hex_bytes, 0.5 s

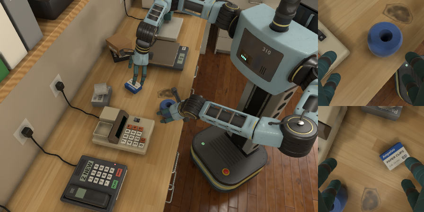R -106 752 787, -26 96 -6, -23 0 97, 94, tips 18 -55 131, 19 55 131, -19 55 131, -19 -55 131. L 55 803 609, -30 81 51, 87 0 49, 95, tips 18 55 131, 19 -56 131, -19 -55 132, -19 56 131. Camera 920, 0 78 62, 100 0 0

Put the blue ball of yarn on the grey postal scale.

3B145886A8327EB73A27B80080080080080080080080080080080080055858C36B98C6AA58E251800800800800800800800800800800800800
